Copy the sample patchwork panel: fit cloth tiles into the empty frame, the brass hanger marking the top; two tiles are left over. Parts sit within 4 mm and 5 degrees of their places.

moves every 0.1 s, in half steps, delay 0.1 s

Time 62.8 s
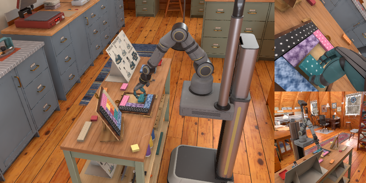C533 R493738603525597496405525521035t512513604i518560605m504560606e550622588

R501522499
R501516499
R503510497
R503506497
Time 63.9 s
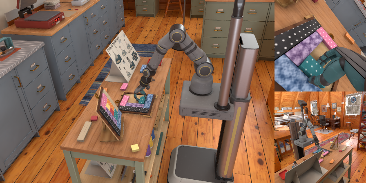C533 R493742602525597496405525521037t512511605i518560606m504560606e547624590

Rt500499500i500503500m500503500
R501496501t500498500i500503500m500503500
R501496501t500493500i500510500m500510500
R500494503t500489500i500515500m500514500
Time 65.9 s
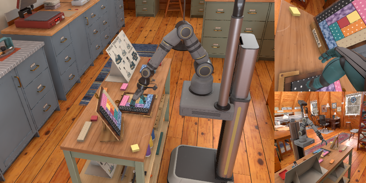C533 R490728565513599510417516447064t512501605i518577606m504577606e555619587

R493498411494454505500
R493498411494454505500
R493498411493454504500
R493500411494454503500
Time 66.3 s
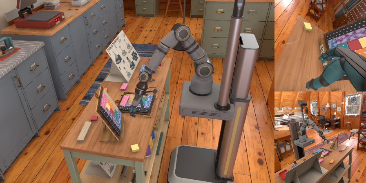C533 R489728549507599510434513426064t512501605i518577606m504577606e551621587

R492500412494454503500
R492498412494454503500
R493498411494454503500
R493498411493454501500
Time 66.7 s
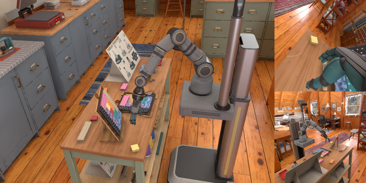C533 R487728534503600509456510410064t512501605i518577606m504577606e545626584

R493498411493454501500
R493500413493454501500
R493504413493454501500
R493508413493454501500
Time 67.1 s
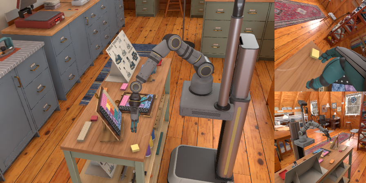C533 R486728518501600506482506402064t512501605i518577606m504577606e539632580

R493518416494454500500
R493528419494454500500
R494536432494458500500
R495540445494464500500
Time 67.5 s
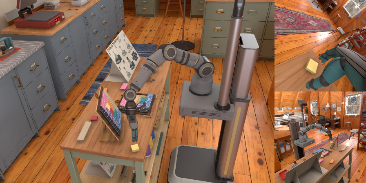C533 R484732503500600503510503401064t512501605i518577606m504577606e532643573

R497538462494472500500
R498530474494478500500
R499518487
hold
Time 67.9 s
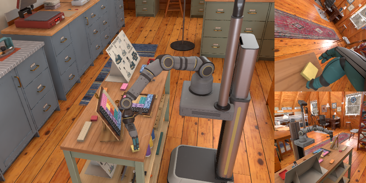C533 R484738497500600500526500404064t512501605i518577606m504577606e528656567

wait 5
R500498503
hold
hold
R503512503t501503500i500496500m500495500
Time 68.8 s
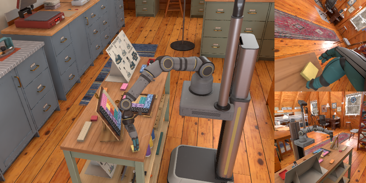C533 R484739496500600500527500404064t512501605i518577606m504577606e527658567

R504524502501498501500
R504532502t500503500
R501530501t500504500i500497500m500495500
R500520503i500496500m500495500
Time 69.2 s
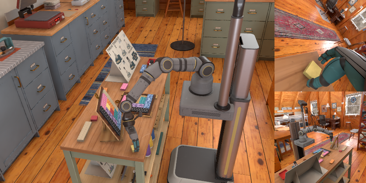C533 R484743496500600500528500404057t513504605i518574606m504572606e527659566

R500512503t500503500m500495500
Rt500503500i500496500m500494500
Rt500504500i500496500m500494500
Ri500496500m500494500
